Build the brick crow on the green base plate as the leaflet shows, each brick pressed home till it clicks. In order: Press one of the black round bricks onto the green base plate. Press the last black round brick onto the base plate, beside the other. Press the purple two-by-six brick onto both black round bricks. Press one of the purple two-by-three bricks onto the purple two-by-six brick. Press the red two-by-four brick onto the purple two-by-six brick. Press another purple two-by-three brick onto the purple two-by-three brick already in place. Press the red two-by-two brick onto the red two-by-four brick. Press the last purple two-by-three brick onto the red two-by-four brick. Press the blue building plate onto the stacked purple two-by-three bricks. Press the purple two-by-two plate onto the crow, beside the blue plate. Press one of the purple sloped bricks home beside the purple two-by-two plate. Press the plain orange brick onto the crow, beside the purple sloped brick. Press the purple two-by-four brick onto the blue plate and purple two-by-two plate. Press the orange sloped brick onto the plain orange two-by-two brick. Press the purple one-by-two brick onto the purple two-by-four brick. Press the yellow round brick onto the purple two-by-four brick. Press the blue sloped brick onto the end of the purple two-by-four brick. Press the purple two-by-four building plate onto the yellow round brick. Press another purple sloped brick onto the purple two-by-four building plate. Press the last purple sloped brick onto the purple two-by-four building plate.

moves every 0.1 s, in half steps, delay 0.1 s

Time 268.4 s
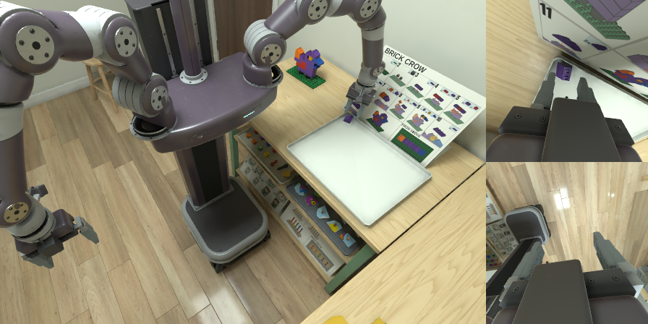C553 R395659305499600500417499444094e416550346 L616704466499600500579501439043e583586457

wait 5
L498498501
hold
hold
hold
L498504501500500500477
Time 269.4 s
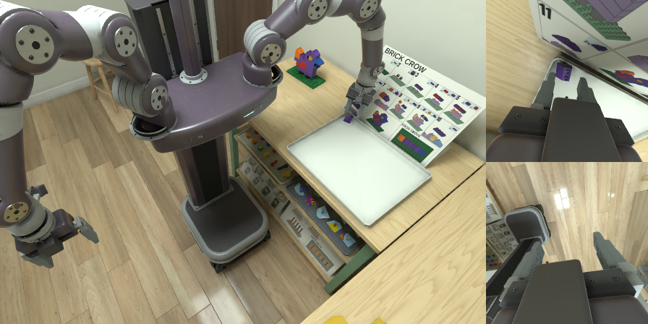C553 R395659305499600499417499444094e416550346 L616704466500600500579500439043e583586457

L497506503
L497504503
hold
hold
L498500501
L500510500
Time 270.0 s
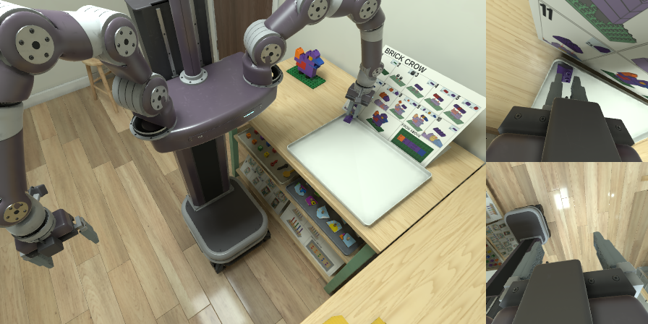C553 R395659305499600499417499444094e416550346 L615705467500600500579500439020e583587458

L500518500
L497520500
L498514501
hold
L500500500
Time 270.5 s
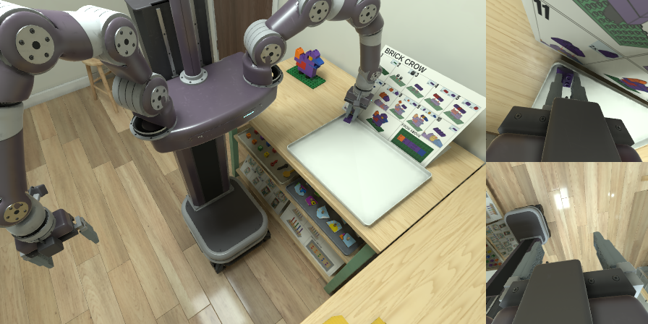C553 R395659305499600499417499444094e416550346 L615709467500600500579500439020e583591458

hold
L499500498
hold
hold
L498498501500500500480
hold
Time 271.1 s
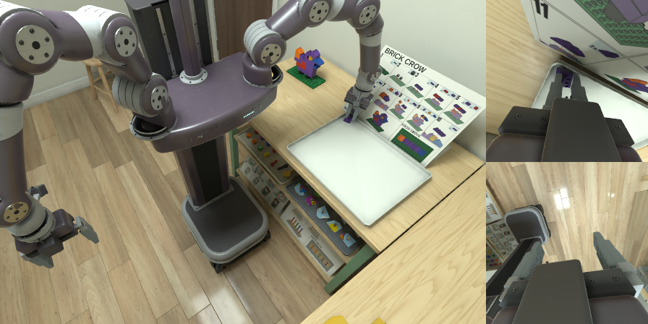C553 R395659305499600499417499444094e416550346 L615710467500600500579500439020e584591458

hold
hold
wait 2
L493494492
L487492488
L483494483
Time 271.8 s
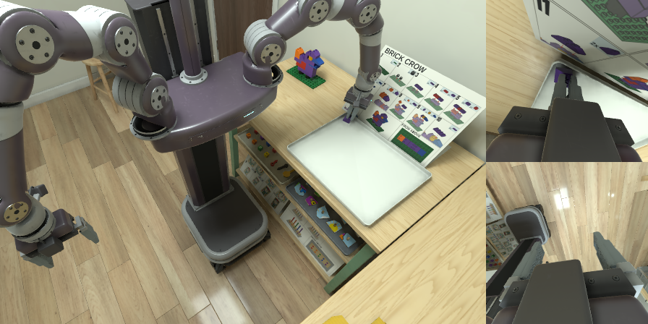C553 R395659305499600499417499444094e416550346 L615709466500600500579500439009e583591458

L480498483
L483502486
L488504489
L495502494
hold
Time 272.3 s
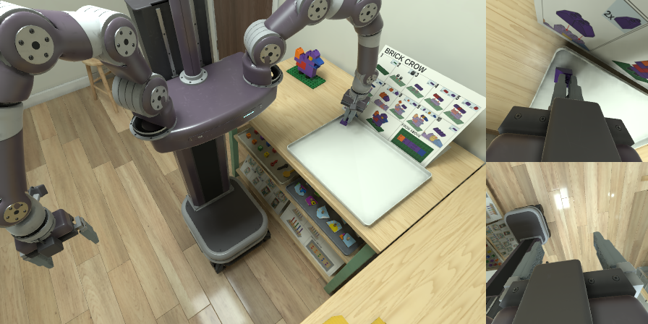C553 R395659305499600499417499444094e416550346 L611709462500600500579500439009e583589455

hold
L498498501500500500535
hold
L499500498
L499500498
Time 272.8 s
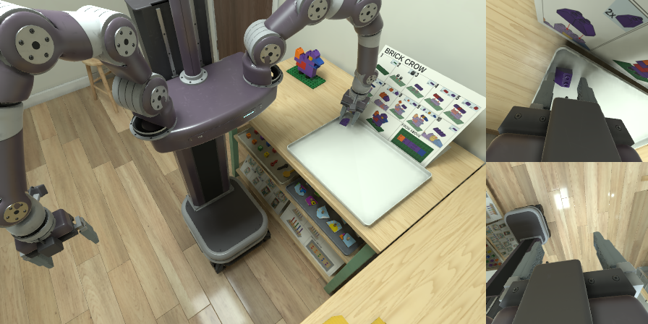C553 R395659305499600500417499444094e416550346 L611709462500600500579500439044e583589455

hold
hold
L498478501502494499500
L498462501502484499500
L497466500500464500500
L496482501498446501500
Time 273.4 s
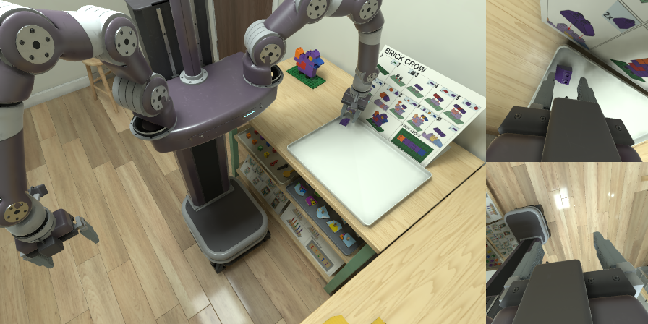C553 R395659305499600499417499444094e416550346 L611706462500600501582500443044e582585455

L497492503500432500500
L498498504500426500500
L497500503500422500500
L497500503500422500500
L495500504500422500500
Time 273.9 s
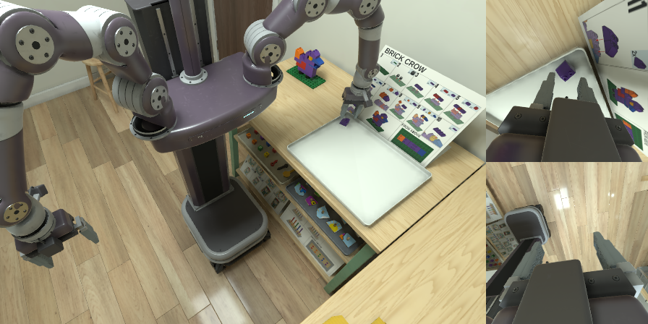C553 R395659305499600499417499444094e416550346 L610703463500600500600500501044e581583455

L495500504500424500500
L496502501500424500500
L496500501502428499500
L497500503502442499500
L497500503500458500500
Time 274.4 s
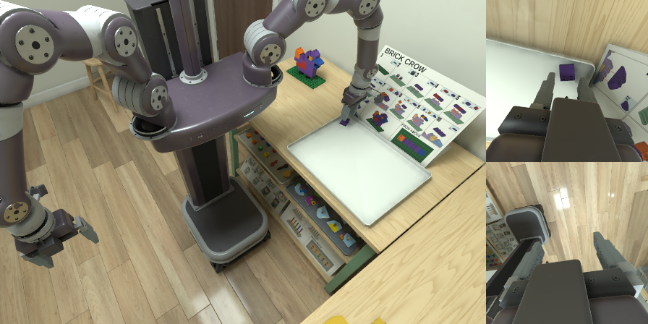C553 R395659305499600499417499444094e416550346 L609704463500600500576500565044e581583456

L498500501500476500500
hold
hold
hold
L497512500
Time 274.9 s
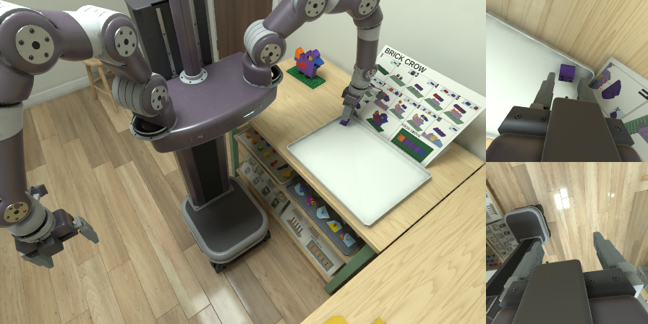C553 R395659305499600499417499444094e416550346 L609704464500600500561500579044e581584456

L497526500
L500534500
L501532502
L500528500
L497520500
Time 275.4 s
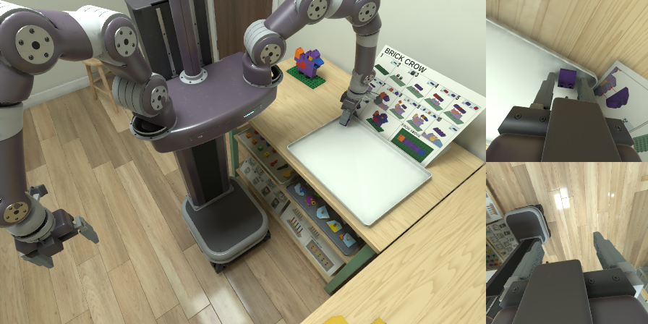C553 R395659305499600500417499444094e416550346 L609710463500600500561500579044e582589456

L497510500
hold
L500498500
hold
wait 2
L498498501500500500460
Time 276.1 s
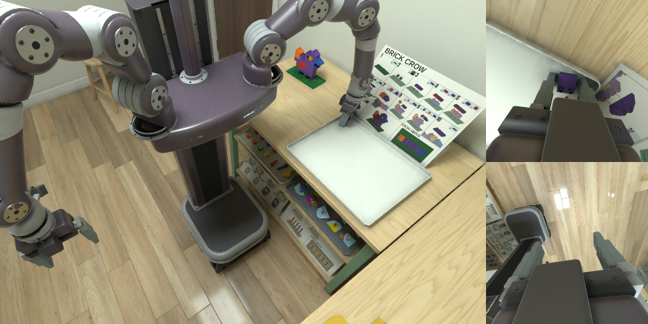C553 R395659305499600499417499444094e416550346 L609714463500600500561500579044e583592456

L498498501500500500460
L500500500500500500461
hold
hold
hold
L498478501
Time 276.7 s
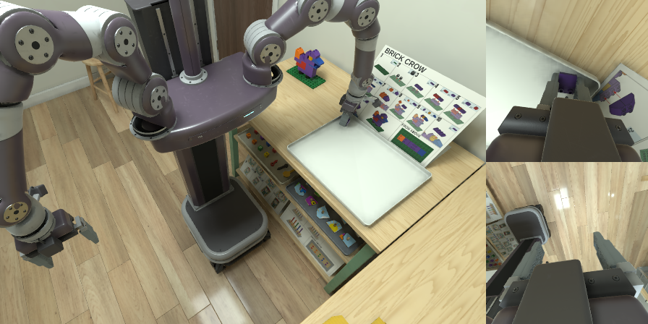C553 R395659305499600499417499444094e416550346 L609714464500600500561500579031e583592456

L497454505
L491440523
L483436544498504501500
L475438563498506501500
L472442577500506500500
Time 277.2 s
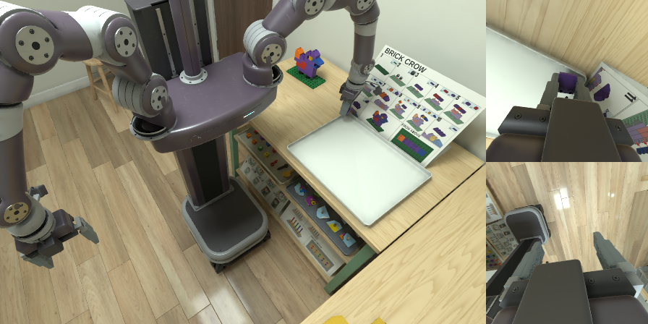C553 R395659305499600500417499444094e416550346 L607701470501600500563500578031e579582459

L468446586501506502500
L468446588501508502500
L468446588501508502500
L469446587501506502500
L469448587500506503500
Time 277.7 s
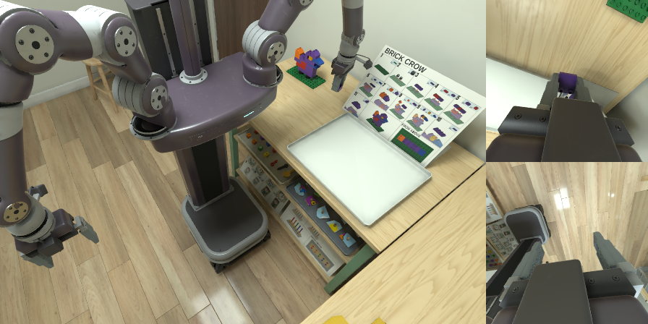C553 R395659305499600499417499444094e416550346 L599686492501600500567499574031e569571471

L468450586500506503500
L468450588501508502500
L468452591501508502500
L468456591501508502500
L466462592501506502500
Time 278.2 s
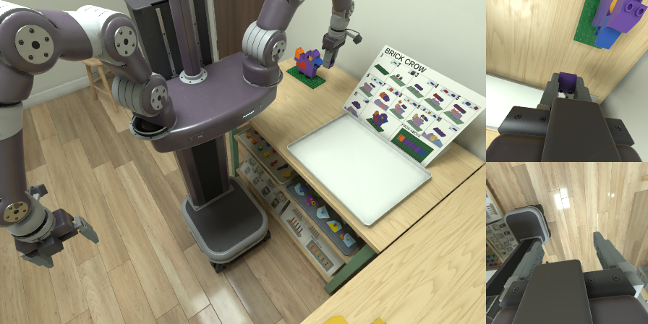C553 R395659305499600499417499444094e416550346 L591673515500600499572500569031e559565481

L466478595500506500500
L466494598500508500500
L466506595503508500500
L469510590503508500500
L475512572
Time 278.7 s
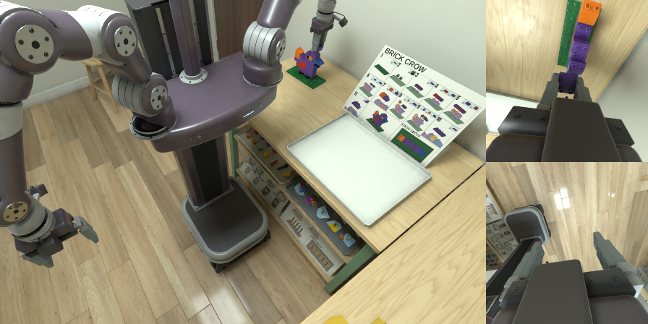C553 R395659305499600499417499444094e416550346 L583670538500600499576500565031e552570494

L482512550503504500500
L491508526
L497504508
hold
hold
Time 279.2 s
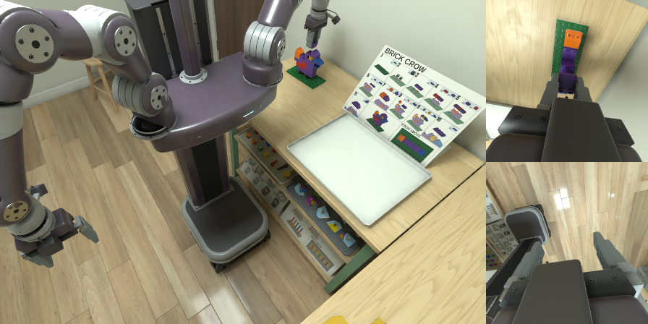C553 R395659305499600499417499444094e416550346 L579673550500600500578500562031e550577500

hold
hold
hold
L502498496
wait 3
L498506501
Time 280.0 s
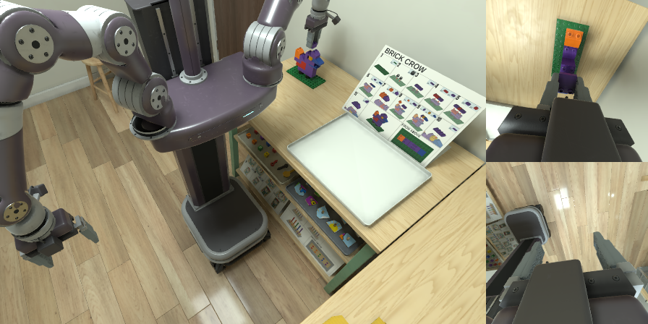C553 R395659305499600499417499444094e416550346 L579673550500600500578500562031e550577500

L498516501
L498522501
L500522500
L500520497
L502514496
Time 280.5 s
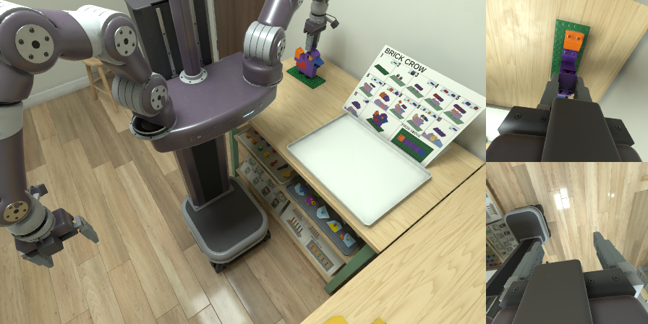C553 R395659305499600499417499444094e416550346 L579678550500600500578500562031e551580501

L502512496
L500510497
L500506497
hold
hold
L499502498
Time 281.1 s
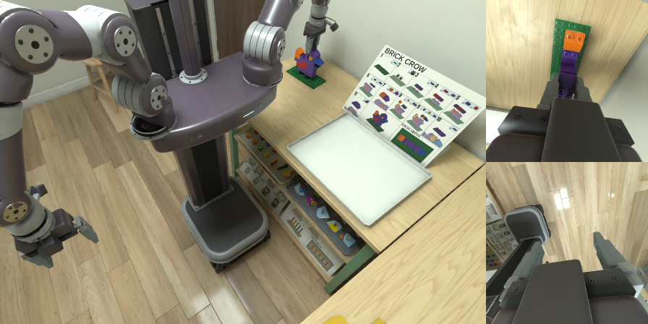C553 R395659305499600499417499444094e416550346 L579680550500600500578500562031e551582501

L498500501
L498502501
L500504500
L499506498
L500510497
L500514497
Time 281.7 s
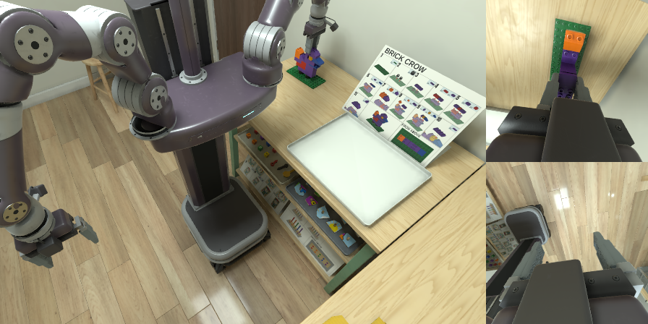C553 R395659305499600499417499444094e416550346 L579680550500600500578500562031e551583501

L500518497
hold
hold
L500506497
L500500497
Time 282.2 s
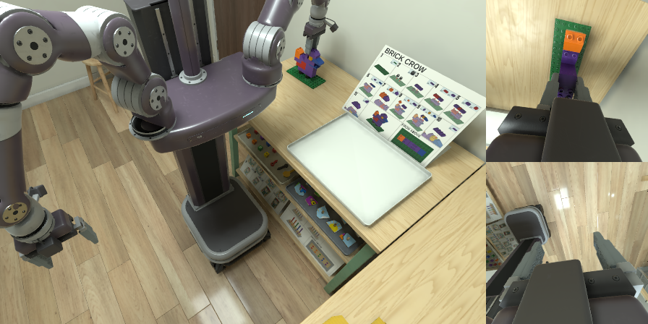C553 R395659305499600500417499444094e416550346 L579681550500600501578500562031e551583502

hold
hold
L500498497
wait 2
L500498500500500500512
hold
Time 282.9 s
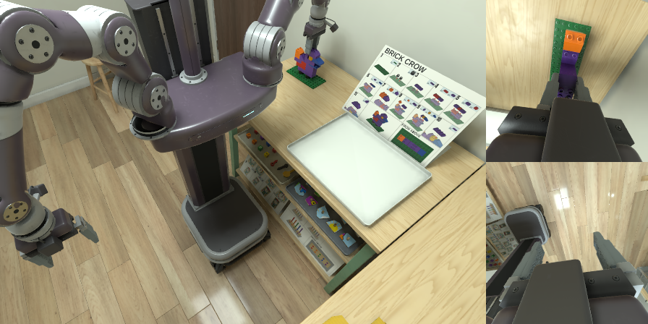C553 R395659305499600499417499444094e416550346 L579681550500600500578500562031e551583501

hold
hold
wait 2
L500478497
L499456493
L496442477
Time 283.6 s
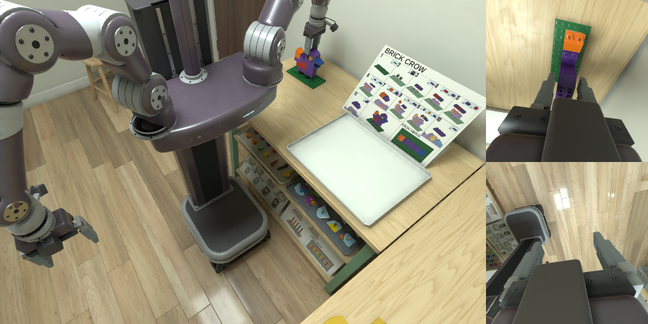C553 R395659305499600499417499444094e416550346 L579679550500600500578500562043e551582501

L492442457
L488450431
L487460411
L485470402
L483476401
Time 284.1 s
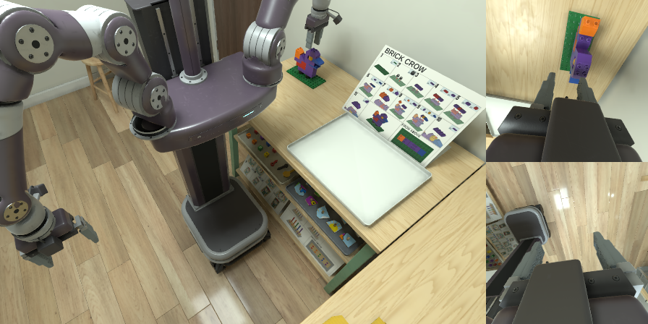C553 R395659305499600499417499444094e416550346 L577667540500600501578499562043e548565491

L483482398
L483486398
L483488398
L483490401
L485494410
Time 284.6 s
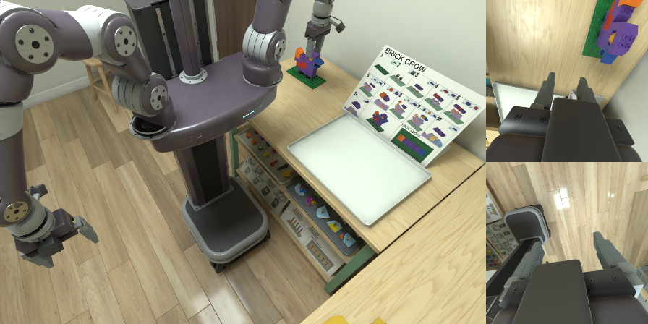C553 R395659305499600499417499444094e416550346 L572662511500600501578499562043e545551476

L487496424
L490498443
L493498458497500500500
L496500477
hold
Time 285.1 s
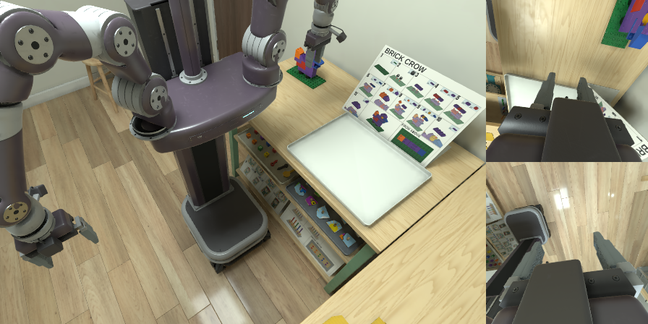C553 R395659305499600499417499444094e416550346 L569661493500600501578499562043e542545466

hold
hold
hold
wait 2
L501500502
hold
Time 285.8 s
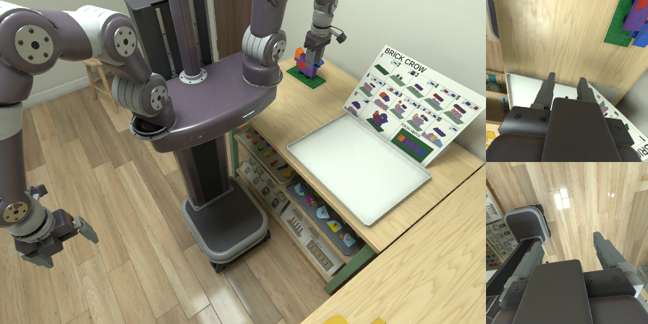C553 R395659305499600499417499444094e416550346 L569661493500600500578500562043e542545466

hold
hold
hold
hold
hold
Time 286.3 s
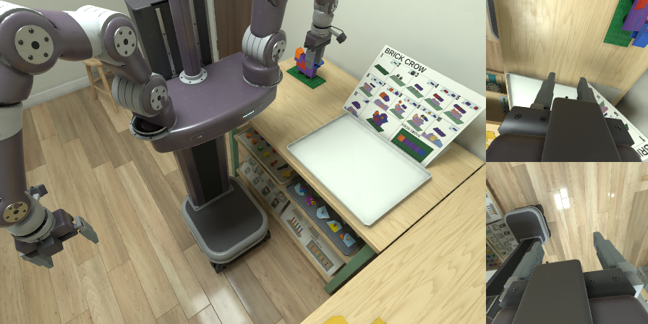C553 R395659305499600499417499444094e416550346 L569661493500600500578500562043e542545466

hold
hold
hold
hold
hold
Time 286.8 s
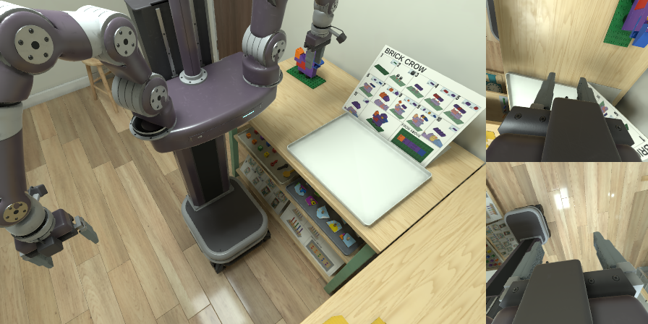C553 R395659305499600499417499444094e416550346 L569661493500600500578500562043e542545466

done
